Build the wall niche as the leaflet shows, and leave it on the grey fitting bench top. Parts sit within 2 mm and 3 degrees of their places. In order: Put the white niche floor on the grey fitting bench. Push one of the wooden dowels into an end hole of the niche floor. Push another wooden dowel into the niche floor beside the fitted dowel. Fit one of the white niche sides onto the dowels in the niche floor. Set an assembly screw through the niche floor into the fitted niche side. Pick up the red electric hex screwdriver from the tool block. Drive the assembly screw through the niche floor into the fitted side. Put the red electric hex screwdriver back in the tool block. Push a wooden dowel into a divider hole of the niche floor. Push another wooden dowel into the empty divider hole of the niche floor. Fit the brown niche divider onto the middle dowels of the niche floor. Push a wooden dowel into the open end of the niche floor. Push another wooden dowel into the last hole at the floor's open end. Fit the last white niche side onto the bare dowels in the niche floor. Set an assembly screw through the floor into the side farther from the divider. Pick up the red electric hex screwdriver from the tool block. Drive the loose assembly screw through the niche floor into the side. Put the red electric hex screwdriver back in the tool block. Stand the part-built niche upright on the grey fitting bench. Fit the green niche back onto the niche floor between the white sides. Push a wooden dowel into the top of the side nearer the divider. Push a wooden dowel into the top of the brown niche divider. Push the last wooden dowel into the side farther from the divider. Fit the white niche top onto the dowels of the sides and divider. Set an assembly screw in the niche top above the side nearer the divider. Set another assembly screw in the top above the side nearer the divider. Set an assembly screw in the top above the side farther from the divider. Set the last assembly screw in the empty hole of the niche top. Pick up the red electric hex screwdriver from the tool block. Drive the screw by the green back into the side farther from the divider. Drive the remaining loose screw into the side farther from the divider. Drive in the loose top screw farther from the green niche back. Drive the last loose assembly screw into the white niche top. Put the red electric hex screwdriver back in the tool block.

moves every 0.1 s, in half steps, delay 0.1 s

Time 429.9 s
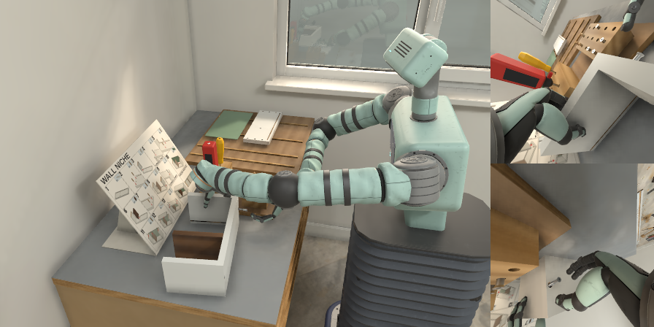C531 R500703516400497507493570429042t512512604i520567606m505567605e570671595 L460702522478598503489501401011t512478604i520454605m505454605e520642453

R500402500
R502398501496500499500
R502396499496500499500
R500396500496500499500
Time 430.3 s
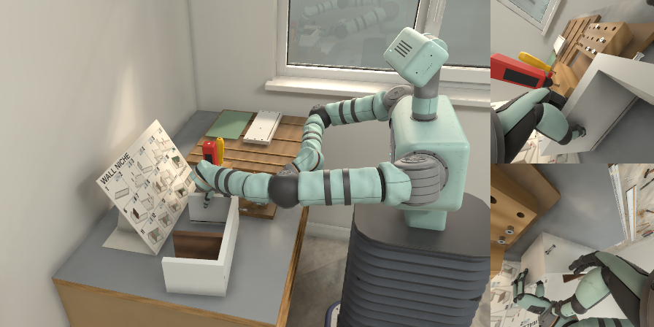C531 R500682516400498507494568427063t512501604i520577606m505577605e565659598 L460702522478598503489501401011t512478604i520454605m505454605e520642454

R500396500496500499500 Lt506456475m497524481
R499396502496500499500
R495400513489500495500
R487410527482500491500
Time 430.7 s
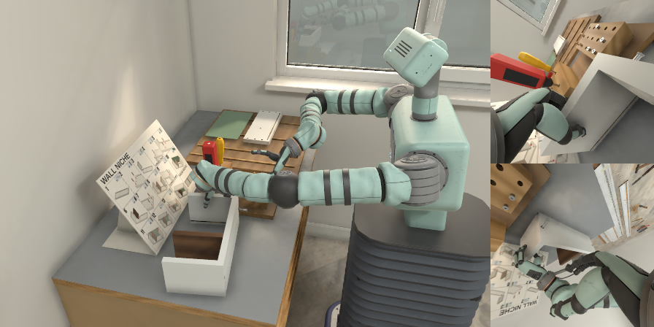C531 R500660516400500507495566425064t512501604i520577606m505577605e561644599 L460702522478598503489501401011t512478604i520454605m506454605e520642454

R478440544476500490500
R471470554472500489500
R468488560471500486500
R465494561469500486500
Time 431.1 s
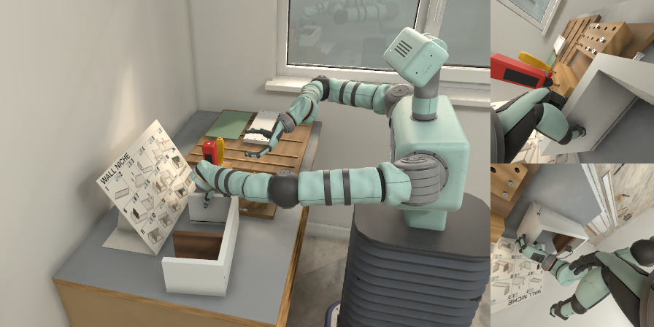C531 R495647525401510506500552415064t512501604i520577606m505577605e566635608 L460702522478598503489501401011t512478604i520454605m506454605e520642454

R466496559468498487500
R468496560470498488500
R468496560471500486500
R468500558471500486500
